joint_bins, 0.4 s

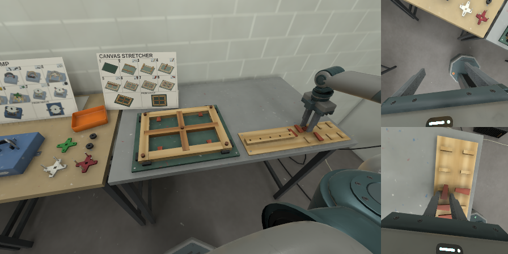R joints 73 94 -87 85 85 -83 100, 360 -781 20, -14 -11 -98, -94 31 10, 32. L joints 119 82 -80 130 -60 116 -109, 340 432 302, 0 0 -100, 28 -96 0, 128. Torso joints 696. Base. Head -25 46. Camera 126 -35 564, 63 -29 -72, -42 -91 0

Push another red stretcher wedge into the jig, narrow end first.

128 127 128 127 128 128 128 37 128 128 128 128 128 128 128 255 128 128 128 128 128 128
